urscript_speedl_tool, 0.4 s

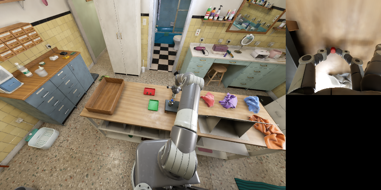R 364 900 721, 0 100 0, 26 0 97, 15, tips 0 -21 177, 30 125 157, 0 17 179, -30 124 157. Base. Camera 925, 0 77 64, 100 0 0

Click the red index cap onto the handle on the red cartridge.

speedl(in_tool([0.000, 0.000, -0.047, 0.00, 0.00, -0.01]), a=5)
rq_move(255)
set_thumb([0.000, 0.011, -0.006])
set_index([0.000, -0.026, 0.021])
set_middle([0.000, -0.016, -0.008])
set_ring([0.000, -0.029, 0.024])
set_base([0.000, 0.000, 0.000])
